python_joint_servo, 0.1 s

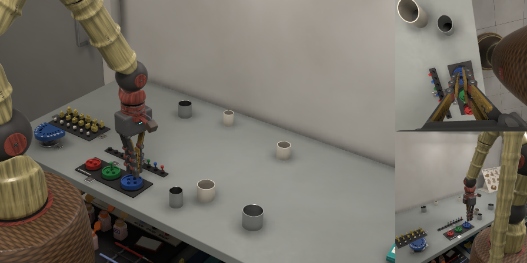R joints 15 -10 44 117 0 29 -93, 373 -89 70, -1 0 -100, -98 21 1, 8. Torso joints 228. Base. Camera -763 -1096 1063, 71 50 -50, 58 -82 0
arm.servo_j([0.258, -0.178, 0.773, 2.047, 0.001, 0.507, -1.621])
arm.gripper.move(0.008)
torso.move(0.228)
base.move(0.000, 0.000, 0.000)

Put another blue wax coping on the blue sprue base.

arm.servo_j([0.256, -0.175, 0.774, 2.044, 0.000, 0.505, -1.619])
arm.gripper.move(0.007)
